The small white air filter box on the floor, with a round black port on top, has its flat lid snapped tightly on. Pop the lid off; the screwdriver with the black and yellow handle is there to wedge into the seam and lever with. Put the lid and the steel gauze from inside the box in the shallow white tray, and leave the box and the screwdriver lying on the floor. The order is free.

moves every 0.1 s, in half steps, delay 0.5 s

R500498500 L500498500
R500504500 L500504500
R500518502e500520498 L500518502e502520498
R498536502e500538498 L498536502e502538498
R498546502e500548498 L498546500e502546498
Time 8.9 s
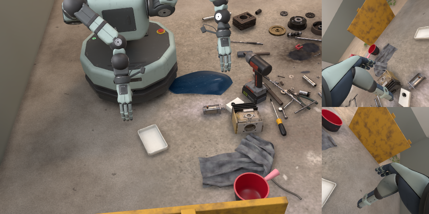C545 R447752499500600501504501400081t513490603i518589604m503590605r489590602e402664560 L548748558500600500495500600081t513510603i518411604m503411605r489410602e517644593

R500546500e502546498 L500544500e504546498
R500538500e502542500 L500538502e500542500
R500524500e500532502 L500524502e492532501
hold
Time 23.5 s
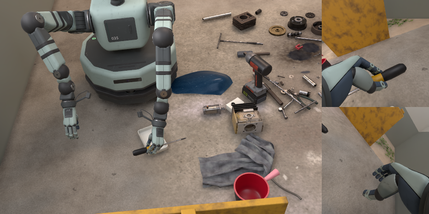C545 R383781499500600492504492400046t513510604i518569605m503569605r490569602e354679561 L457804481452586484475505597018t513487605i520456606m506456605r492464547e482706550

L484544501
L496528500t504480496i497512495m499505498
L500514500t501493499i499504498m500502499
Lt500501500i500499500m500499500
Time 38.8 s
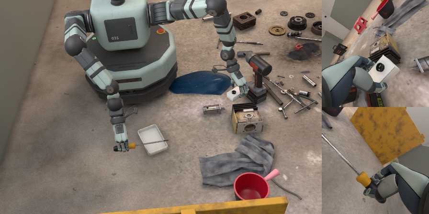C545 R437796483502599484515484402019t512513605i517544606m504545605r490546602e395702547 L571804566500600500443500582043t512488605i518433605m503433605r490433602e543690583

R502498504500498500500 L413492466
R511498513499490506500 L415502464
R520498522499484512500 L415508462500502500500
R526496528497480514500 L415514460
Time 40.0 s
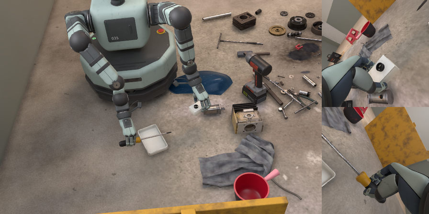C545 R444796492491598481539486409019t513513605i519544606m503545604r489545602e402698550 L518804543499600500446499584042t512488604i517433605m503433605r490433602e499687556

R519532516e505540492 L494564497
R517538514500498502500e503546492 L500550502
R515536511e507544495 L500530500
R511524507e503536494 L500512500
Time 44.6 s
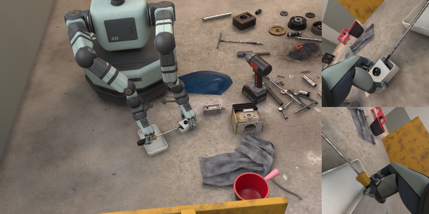C545 R460814506493598483553490416019t513513605i519544606m504545604r490545602e402718548 L506824537498600500446499584042t514488604i517433606m504433605r489434602e487708549

R462498454503526490500 Lt500501500i500499500m500499500r500499500
R462502452505528488500t502534489
R462502452503528488500 Li500499500m500499500r500499500
R462500452503528488500 Lt500501500m500499500r500498500
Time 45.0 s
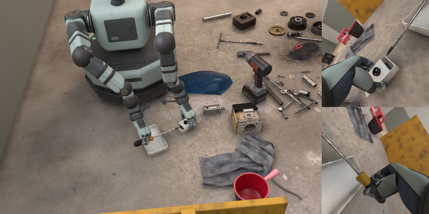C545 R454811502494598484551489415019t513513605i519544606m504545604r490545602e397715546 L506824537498600500446499584042t514488604i517433606m504433605r489434602e487708549

R464504455503526488500 Lt500502500i500497500m500497500r500496500
R467516461503520492500 Lt500507500i500494500m500494500r500493500
R473534469501514494500 Lt499508500i500491500m500491500r500491500
R482546478500508496500 Lt499507500m500492500
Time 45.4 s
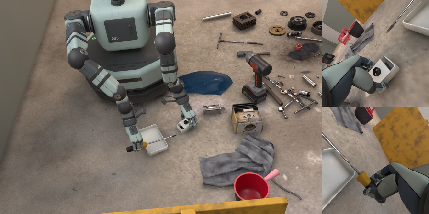C545 R446811492498599488533489406019t513513605i519544606m504545604r490545602e393718545 L506825537498600500446499584046t514491604i517432605m503432605r489433602e487708549

R487552487 L500496500m500496500
R495542493 L500480500t499501500i500499500
R498530498 L500462500
R500512500 L498454500
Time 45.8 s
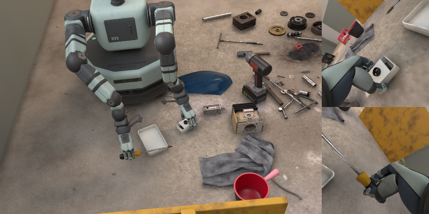C545 R439814483503599490516490402019t513513605i519544606m504545604r490545602e391724545 L506824537498600500446499584054t514494605i517427605m503428605r489428602e487708549

L494456497500500498500
L490456495
L488458497500498496500
L492474499
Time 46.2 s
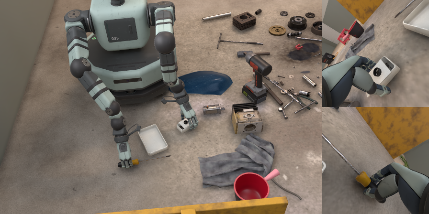C545 R437824480504599490514490401019t513513605i519544606m504545605r490545602e394733547 L506822537498600500446499584065t513499605i517422605m503422605r489422602e487704550

L496490500
hold
hold
Lm500501500
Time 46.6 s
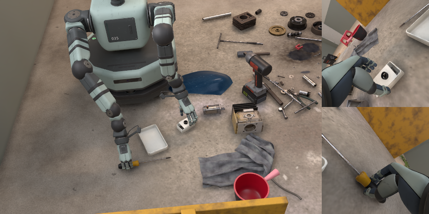C545 R437826481504599490514490402019t513513605i519544606m504545604r490545602e394733547 L505813536499600500446500584064t513499605i517422605m503422605r489422602e484695552

Lt500503500i499497500m500510499r500506499
Lt500507500i497493500m500532484r501524493
Lt500510499i496490499m501538468r502541474
Lt500508498m502529463r502537461
Lt500505499r502520462
Li499498499r501505477
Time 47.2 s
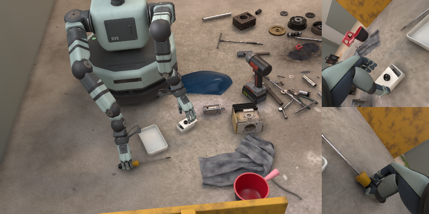C545 R437826481504599490514490402019t513513605i519544606m504545605r490545602e394733547 L504810536500600500446500584064t513499605i517422605m503423605r489422602e483694552

Lm500501495
Lm500500496r500500496
Rt501518497i498489496m500497498r500498499 Lt500497501i499503501r500500498
Rt499500500i500499500m500499500r500499500 L500500500t500494501i499507500
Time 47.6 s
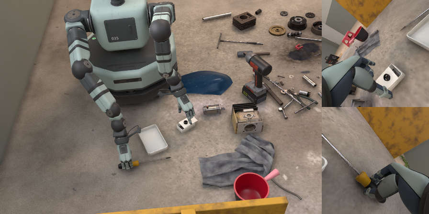C545 R437826481504599490514490402019t513513605i519544606m504545604r490545602e394733547 L504811536500600500446500584059t513509604i514413605m505462572r491465572e483695552

Rt500499500i500501500m500501500r500501500 L500502500t500490501i500510500
R500500502 Lt500489501i500510500
Rt500501500i500502500m500502500r500502500 L500502500t500489500i500510500
Rt500501499m500502500r500502500 Lt500489500i500510500
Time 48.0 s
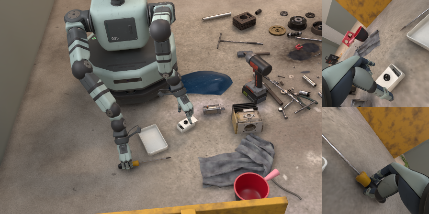C545 R437826481504599490514490402019t513513605i519544606m504545605r490545602e394733547 L504811536500600500446500584059t512510603i513414605m505463563r492466556e483695552

Rt500498499i501510501m500506500r500506500 L498502500t500489500i500511500
R500498500i501514498m500512500r500512500 Lt500489500i500504500
Rt500498500i501523496m500514501 L500502500i500504500
Rt500497500i499519497m499515500r500513501 Li501508499m500500499
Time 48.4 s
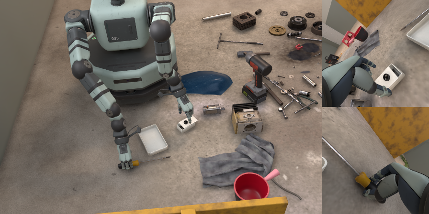C545 R437826481504599490514489402023t513510605i519544606m504546605r489546602e394733547 L504811536500600500446500584043t513500605i513425605m505463562r492466555e483695552

Rt500494500i499516499m499513500r500512501 L500502500t500503500i500502500m501500500
Rt500494500i498509501m499511500r500513500 Lt500500499m500500501
R500480500t500497500 Lt500499500m500500501
R500444500e483460488 L500502500i500499500
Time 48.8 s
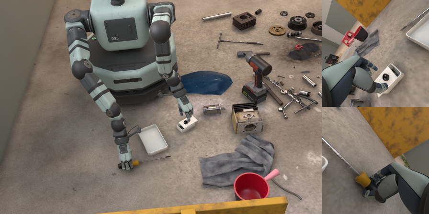C545 R437826481504599490514490402032t513508604i519551607m504554605r489554602e394733547 L504812536500600500445500584025t513487605i513435605m505463562r492466555e483696552

R494418501t500502500e469440485
R487416507t500503500 L500502500
R471426513502502500500
R448438523502504500500t500503500 L500502502
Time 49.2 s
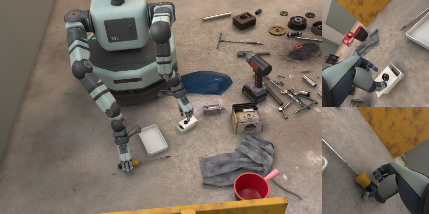C545 R437826481504599490514490402055t512502604i518571605m503570605r489569602e393732547 L504812536500600500445500584023t512486604i513438605m505463562r492466555e483696552

R427450532502504502500
R416458537504506502500 L500502500
R412460538504506500500
R408460538504506502500
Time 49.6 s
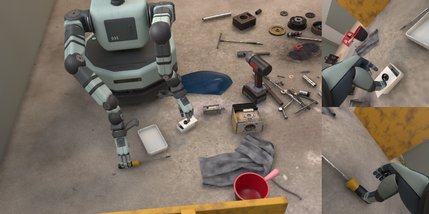C545 R435810481504599490514489402055t512504604i517572605m503572605r489572602e385718544 L504813536500600500446500584021t513484605i513437605m505463563r492466555e483697552

R408460538504506502500e415460528
R408460538504506502500e415466534
R408462538504504500500
R410460538504504502500
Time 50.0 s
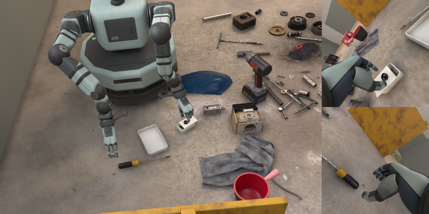C545 R420799488503600491510491401053t513506604i517572605m503572605r489572602e369706546 L504814536500600500446500584021t513484605i513437605m505463563r492466555e483698551

R431470532502504502500
R467484515
hold
R500498500
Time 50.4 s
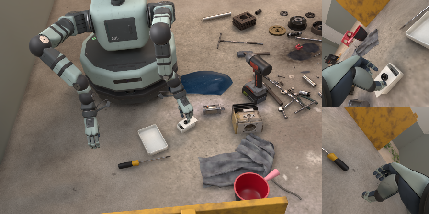C545 R400791496501600493506493400053t513506604i517572605m503572605r489572602e351697554 L504814536500600500446500584021t513484605i513437605m505463563r492466555e483698551

hold
L500506500
L500520502
L502528502
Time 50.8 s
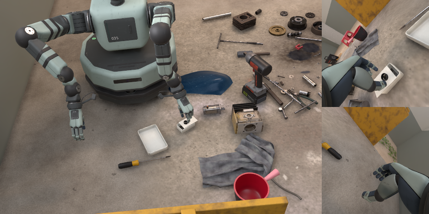C545 R388786501501600494504494400053t513506604i517572605m503572605r489572602e343694559 L504813536500600500446500584021t513484605i513437605m505463563r492466555e483698551

L502526500
L500516500
L500506500
hold
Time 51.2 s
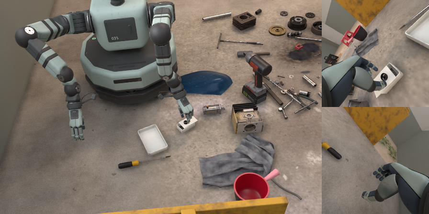C545 R388786501500600494504494400053t513506604i517572605m503572605r489572602e343694559 L504815536500600500446500584021t513484605i513437605m505463563r492466555e483700551

Lt500498500
Lt500495500
hold
Lt500494500
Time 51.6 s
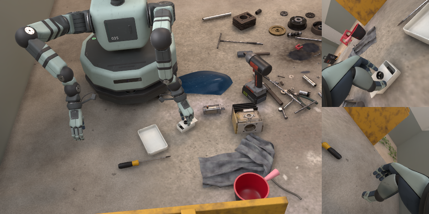C545 R388786501500600494504494400053t513506604i517572605m503572605r489572602e343694559 L504819536501600500446500584020t513483605i513437605m505463563r492466555e483704550

Lt500494500
Lt500495499i500504500m500500499
Lt501492498i501508499m500500497r500500498
hold
Lm500500497r500500497
Lm500500497
hold
Lm500500497r500500498
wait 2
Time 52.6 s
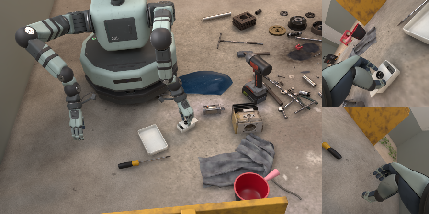C545 R388786501500600494504494400053t513506604i517572605m503572605r489572602e343694559 L504819536501600500445501584019t513481605i513436605m505463559r492466553e484704550

Lm500500498r500499498
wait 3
Lm500499499r500499499
L498496502
L498490502
L500486500
L500484500
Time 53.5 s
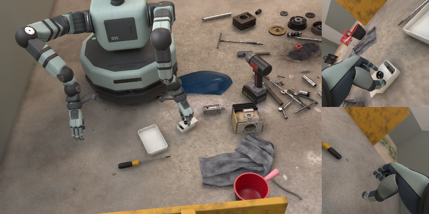C545 R388786501500600494504494400053t513506604i517572605m503572605r489572602e343694559 L504819536501600500446501584019t513481605i513436605m505463554r492465549e483704550

L500478502
L498472504
L495464506
L495462510
L497472506
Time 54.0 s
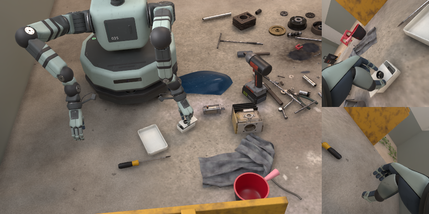C545 R388786501500600494504494400053t513506604i517572605m503572605r489572602e343694559 L504817536500600500446500584019t513481605i513436606m505462554r492464548e483701551

L498486502
hold
L500498502
hold
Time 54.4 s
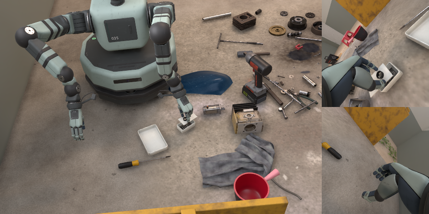C545 R388786501500600494504494400053t513506604i517572605m503572605r489572602e343694559 L503811537500600500446500584019t513481605i513436606m505462554r492464548e483694553

hold
L484500495
L467502489
L457504486500502500500
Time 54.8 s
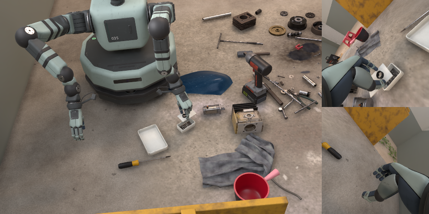C545 R388786501500600494504494400053t513506604i517572605m503572605r489572602e343694559 L503808538500600500445500584019t513481605i513436606m505462554r492464548e482692553

L453504484500504500500
L445504481500506502500e482506500
L438506478500508504500e498508498
L436506476500510504500e496510498
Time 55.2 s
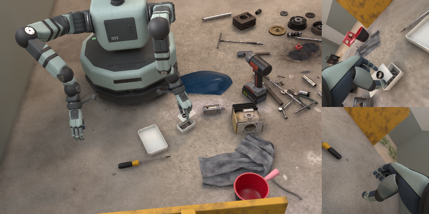C545 R388786501500600494504494400053t513506604i517572605m503572605r489572602e343694559 L501808537500600500446500584019t513481605i513436606m505462554r492464548e480693553

L434506476500510502500e494514497
L434506478500510502500e496516496
L436508478500510504500e490518497
L436506476498510504500e499520494
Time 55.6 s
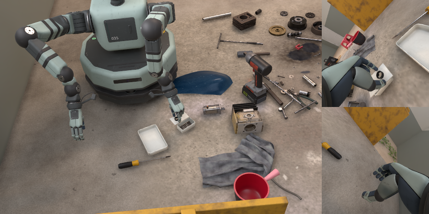C545 R388786501500600494504494400053t513506604i517572605m503572605r489572602e343694559 L490809533499600500448500586019t513481605i513436606m505462554r492464548e475694553

L436508478498510504500e499524494
L442510481500508502500e488522497
L449514485500506502500e486526497
L459516488e497532494
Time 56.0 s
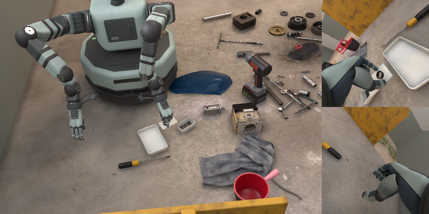C545 R388786501500600494504494400053t513506604i517572605m503572605r489572602e343694559 L476811528498600500455499589019t513481605i513436606m505462554r492464548e474696553

L468518493e499532494
L482514496
L492506499
hold
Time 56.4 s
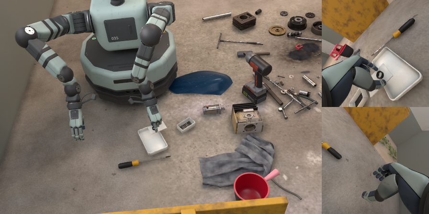C545 R388786501500600494504494400053t513506604i517572605m503572605r489572602e343694559 L463813524496600500460498592019t513481605i513436606m505462554r492464548e472701552

hold
hold
L496508498498502502500
L492520495496502504500e507528495
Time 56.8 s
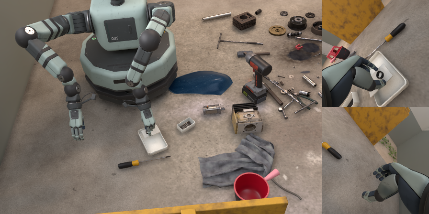C545 R388786501500600494504494400053t513506604i517572605m503572605r489572602e343694559 L457817522495600500461498592019t513481605i513436606m505462554r492464548e471706551

L494528497496502502500e517542491
L498528500
L500526500
L500520500
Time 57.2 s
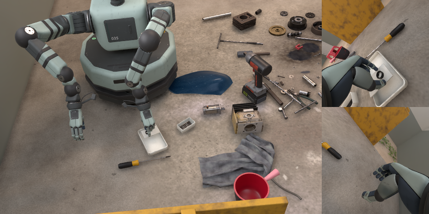C545 R388786501500600494504494400053t513506604i517572605m503572605r489572602e343694559 L457817522495600499461499592019t513481605i513436606m505462554r492464548e471706551

L500510500t500497499i500505499m500501502r500501501
Lt500504500i500499500m500500505r500501504
Lt500509500i500495500m500500505r500502506
Lt500509500i500494500m500500505r500501506
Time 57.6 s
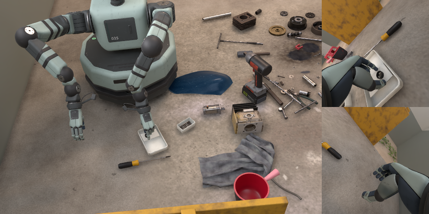C545 R388786501500600494504494400053t513506604i517572605m503572605r489572602e343694559 L456823522494600498462500593019t513481605i513436606m505462554r492464548e473714550

Lt500509500i500493500m500500504
Lt500503500i500497500m500501504
Li500499500
Li500501500
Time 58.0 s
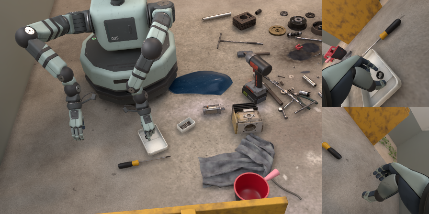C545 R388786501500600494504494400053t513506604i517572605m503572605r489572602e343694559 L456825522494600497462500593022t513484605i513436605m505463558r492466552e473715550

hold
hold
hold
hold
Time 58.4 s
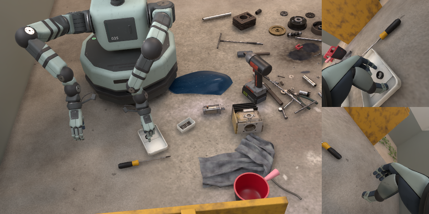C545 R388786501500600494504494400053t513506604i517572605m503572605r489572602e343694559 L456825522494600498462500593031t513491605i513431605m505464563r492466555e473715550

L500498500
L500492500
L500468500
L502444500
L506434501
L512438503502498498500
L531454509505496492500
L555470515507492487500
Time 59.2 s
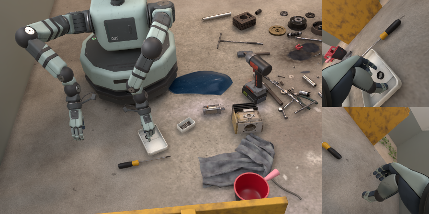C545 R388786501500600494504494400053t513506604i517572605m503572605r489572602e343694559 L456822522494600498462500593031t513491605i513431605m505464563r492466555e473712550

L573486519510490483500
L582492522510490481500
L586496524510490479500
L586496524510490479500
